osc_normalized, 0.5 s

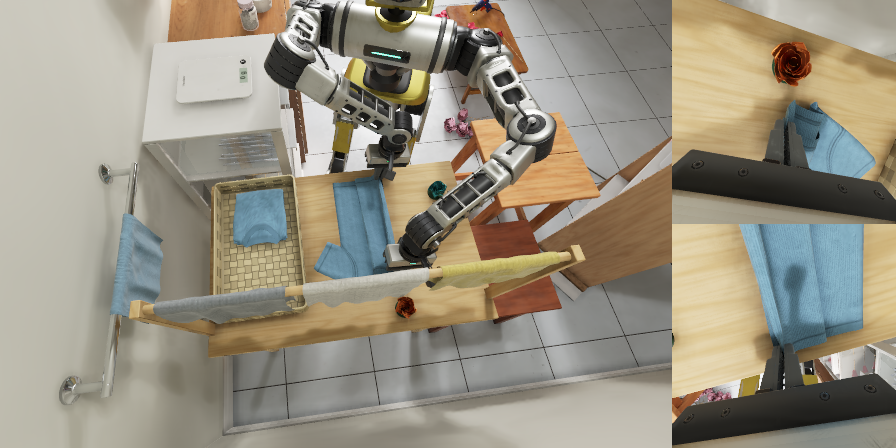R 310 52 45, 4 -11 -99, 37 -92 11, 4. L 589 163 46, 21 -4 -98, 37 -92 12, 4. Base. Camera 838 57 885, -38 -10 -92, -25 97 0

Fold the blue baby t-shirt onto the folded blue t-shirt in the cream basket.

[-0.097, 0.239, -0.110, -0.089, -0.040, 0.000, 0.90, -0.097, 0.237, -0.107, -0.082, -0.028, -0.001, 1.00, 0.000, 0.000, 0.000]
